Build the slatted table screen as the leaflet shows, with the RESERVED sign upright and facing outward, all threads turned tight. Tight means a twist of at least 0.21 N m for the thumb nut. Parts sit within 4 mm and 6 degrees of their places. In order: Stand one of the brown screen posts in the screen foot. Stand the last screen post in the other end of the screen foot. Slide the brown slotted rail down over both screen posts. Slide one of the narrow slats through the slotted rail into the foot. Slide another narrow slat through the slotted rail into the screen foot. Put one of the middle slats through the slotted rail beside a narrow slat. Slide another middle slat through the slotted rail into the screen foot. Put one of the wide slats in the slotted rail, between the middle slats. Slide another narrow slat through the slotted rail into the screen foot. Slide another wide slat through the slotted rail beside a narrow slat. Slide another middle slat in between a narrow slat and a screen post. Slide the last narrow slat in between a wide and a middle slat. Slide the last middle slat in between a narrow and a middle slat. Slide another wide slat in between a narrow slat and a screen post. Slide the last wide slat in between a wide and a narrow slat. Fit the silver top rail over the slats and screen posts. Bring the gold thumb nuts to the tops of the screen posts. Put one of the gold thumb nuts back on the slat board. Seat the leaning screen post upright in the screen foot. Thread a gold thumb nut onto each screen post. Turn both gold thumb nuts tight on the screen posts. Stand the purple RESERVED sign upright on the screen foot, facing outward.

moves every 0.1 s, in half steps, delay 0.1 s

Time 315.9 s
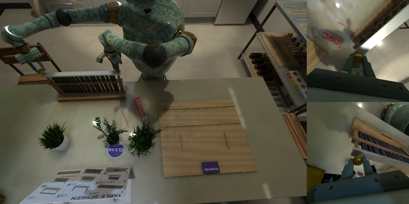C562 R330690400524593471576500565026e360650474 L440688408499600500438500579027e496617365

R500514503 L502514501
R502510501 L502514501
R502506501 L502510501
L500504500
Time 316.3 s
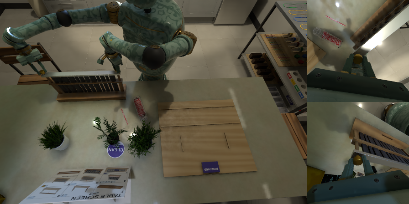C562 R330693400524593471576500564026e360651474 L440690408500600500438500579027e496618364

hold
hold
R502502501502506501500 L500502500500544500500
R502500501502512501500 L502500501500588500500
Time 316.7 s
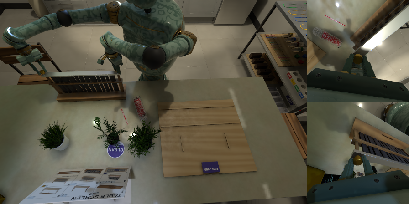C562 R330693400524593471577501564026e360651474 L440690408500600500441500581027e496618364

R502500501500514500500 L502500501500606500500
R502500501501516498500 L500500500499608502500e498556480
R502500501501516498500 L500502500499606502500
R502500501500516500500 L501502498498606499500
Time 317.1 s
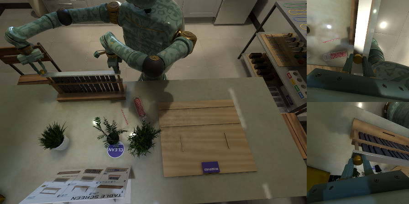C562 R330693400520593469583500555026e359651477 L440690408499600501514500599027e496628360

R502500501500516500500 L500502497498606499500e494554492
R502500501500516500500 L498502499500606500500
R500500500500514500500 L500500500500606500500
R500500500500514500500 L500498500500606500500e490550502
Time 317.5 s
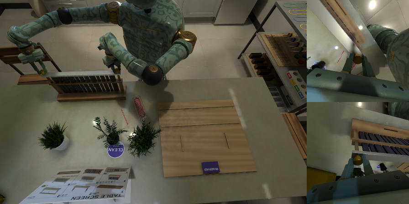C562 R330693400517593467589501546026e359651480 L440691408500600501573499568027e495639358

R502500501500516500500 L499498502500606500500
R502500501500516500500 L497500500500606500500
R502500501500514500500 L499500502497604500500e489546509
R500500500500514500500 L499500502499604502500
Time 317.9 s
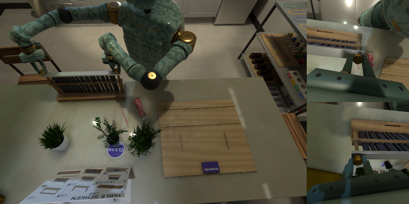C562 R330693400512593465594501534026e359651482 L440691407501600502599499486027e493649359

R500500500498516499500 L499500502500606500500
R503500500498516499500 L499500502500606500500e494520508
R502500501500516500500 L499500502500606500500e497504503
R502500501501516498500 L500498503500604500500e499496502
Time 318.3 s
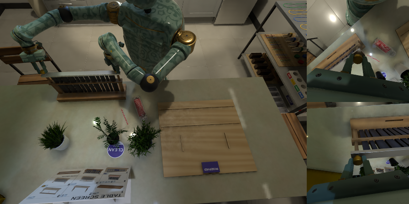C562 R330693400508593463597501523026e359651485 L440691408501600501560500420027e491657361

R500500500501516498500 L500498503500606500500e500496500
R500500500500514500500 L499500502500606500500e501498498
R500500500500514500500 L500500500500604500500e500500500
R502500501500516500500 L502498501500606500500e500502500
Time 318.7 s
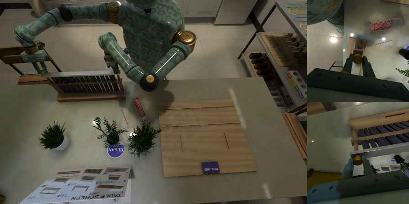C562 R330693400504593463599501512026e359650486 L440691408502600500486500401027e491656361

R502500501500516500500 L500498503500606500500e500500500
R502498501500514500500 L500496503500600500500e498494499
R500496500500508500500 L502492501500562500500
R500492500 L500490500502524501500
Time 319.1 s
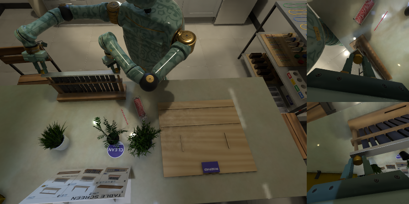C562 R330693400500593463600501501026e359650487 L440691408501600499424501435027e491657361

L500490500
L502494501499500502500
hold
hold
